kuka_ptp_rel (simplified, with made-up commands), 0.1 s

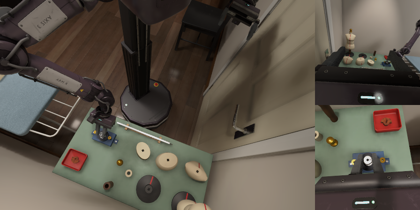R joints 1 78 -80 106 19 -59 -49, 226 -477 91, 30 -53 -79, -87 -50 0, 22. L joints -38 29 38 140 -65 31 -135, 327 149 483, 40 -91 -7, -91 -41 10, 110. Torso joints 930. Base. Camera 500 -417 886, -26 31 -92, 63 77 8

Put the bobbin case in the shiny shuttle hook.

R: PTP_REL {A1 0.01, A2 -0.03, A3 0.07, A4 -0.14, A5 -0.18, A6 0.10, A7 0.11}
R: GRIP(16.0)
L: PTP_REL {A1 0.05, A2 0.03, A3 -0.05, A4 -0.01, A5 0.02, A6 -0.05, A7 0.03}
